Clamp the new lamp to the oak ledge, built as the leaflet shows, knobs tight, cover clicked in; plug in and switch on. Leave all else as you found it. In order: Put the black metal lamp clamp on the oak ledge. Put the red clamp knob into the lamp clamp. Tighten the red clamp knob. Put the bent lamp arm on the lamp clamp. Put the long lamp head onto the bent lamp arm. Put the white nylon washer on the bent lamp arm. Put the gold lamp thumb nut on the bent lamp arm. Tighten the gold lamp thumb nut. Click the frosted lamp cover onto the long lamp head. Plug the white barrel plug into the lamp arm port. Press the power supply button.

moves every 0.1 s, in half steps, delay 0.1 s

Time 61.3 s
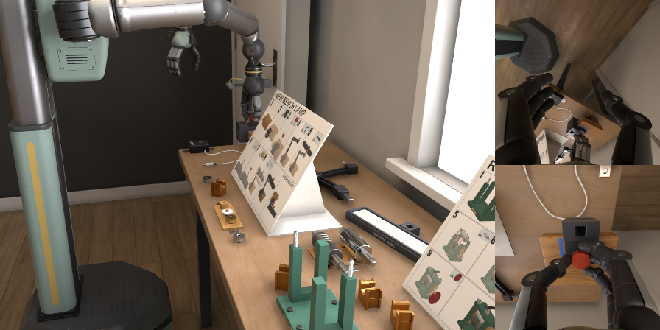C521 R502606661500600500480500598026t500483644i523511644m500526647r477514646e469511599 L436573717500600500571500570075t500548645i523455647m500455647r477455647e383483764

R498498502500616500500e496502512
R500498502500616500500t500509497i500501501m500490498r500497499e496500512
R500498502500614500500r500498499e496502512
R502498500500616500500t500508497m500491498e497500510
R502498500500606500500t500505498m500495499r500499500
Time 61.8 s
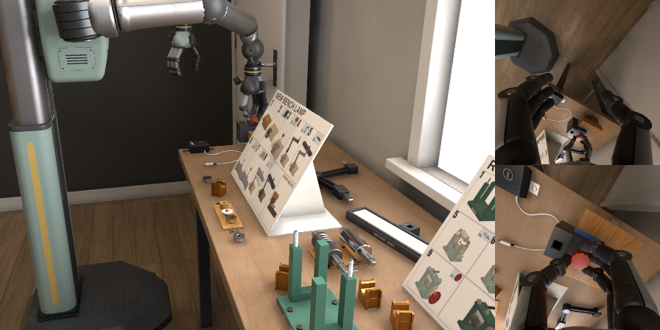C521 R501606663500600499577501564026t500482645i523512645m500525647r477513646e469510601 L436573717500600500571500570075t500548645i523455647m500455647r477455647e383483764

R502498498500580500500t500501500m500499500r500499500
R503498496500560500500t500500499i500500499m500501500r500501500
R503500496500552498500t500500499
R502500500500548498500t500500499i500501500m500501500r500502500e501526504
R498498498500500500500i500502500m500502500r500502500
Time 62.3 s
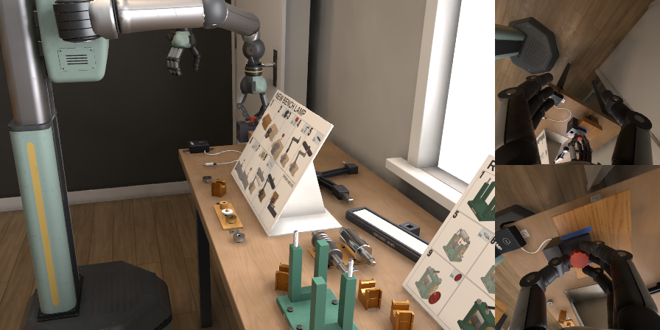C521 R502606663500600500600500496030t500479645i523512644m500526647r477514646e469514601 L436573717500600500571500570075t500548645i523455647m500455647r477455647e383483764

R497500495500432500500t500498500i500505501m500505500r500505500
R497498493500394500500t500492500i500512501m500508500r500511500
R497498491500386500500t500490500i500513502r500511501
R499498492500386500500i500510501m500503499
R501498492502386500500t500497500i500506501r500504500e497474504
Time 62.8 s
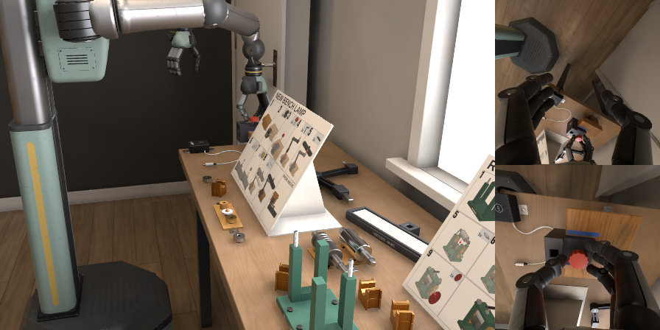C521 R502606663500600499586501551042t500473645i523521646m500533647r477523646e469513601 L436573717500600500571500570075t500548645i523455647m500455647r477455647e383483764

R499498494502386500500m500498500e495470507
R501498496500386500500t500501500m500498500
R501500496500384500500m500497500
R502498498500386498500m500497500
R502498498500386498500m500497500e490472515
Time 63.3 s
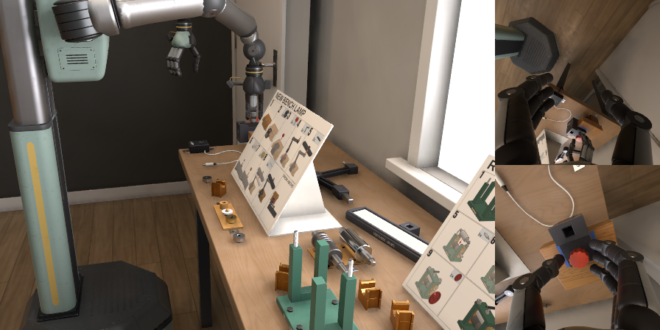C521 R502606662500600500495500600044t500470645i523527647m500532646r477527646e468505602 L436573717500600500571500570075t500548645i523455647m500455647r477455647e383483764

R500498498500386500500m500497500
R500498498500388500500
R498498498502390500500
R498498500502392500500e492488513
R498498500500390500500e497502510
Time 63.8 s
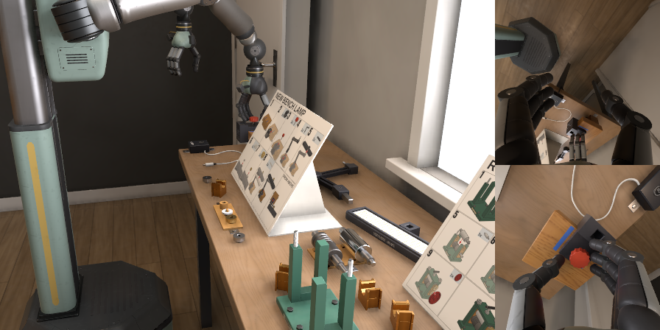C521 R503606662500600500410500543040t500471645i523527647m500528646r477527646e465497605 L436573717500600500571500570075t500548645i523455647m500455647r477455647e383483764

R498498500500390500500e499508506
R498498500500392500500e500508502
R498498498500390500500e499506504
R498498498502388500500e499504504
R498498500502388500500e500504502
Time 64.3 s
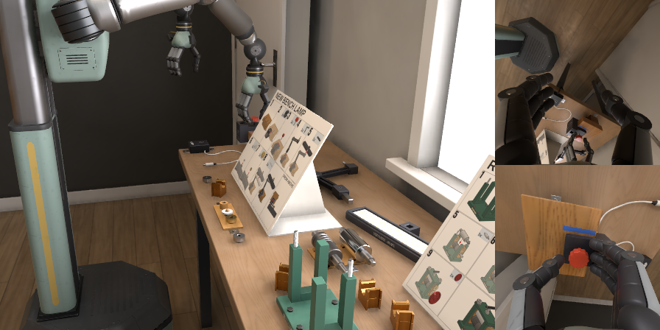C521 R503606663500600500417500444040t500471645i523527647m500528646r477527646e464497606 L436573717500600500571500570075t500548645i523455647m500455647r477455647e383483764

R496498497500386498500e499504506
R496498497500386498500e499504504
R496498497500384500500e499504504
R496498497502384500500e499502504
R496498497502386500500e499502504
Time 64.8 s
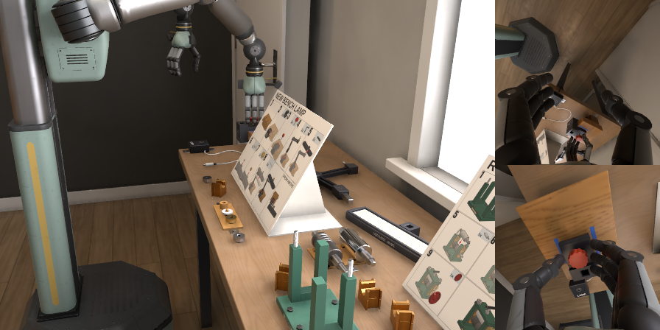C521 R503606663500600500511500401040t500471645i523527647m500528646r477527646e464497606 L436573717500600500571500570075t500548645i523455647m500455647r477455647e383483764

R497498495500384500500t500503500i500497500m500497500r500497500
R496498497500386500500t500507500i500493500m500494500r500494500e490486515
R496498497500408500500t500510500m500491500r500491500
R497498495500454500500t500505500i500495500m500496500r500496500
R499498496t500505500i500495500m500501500r500495500
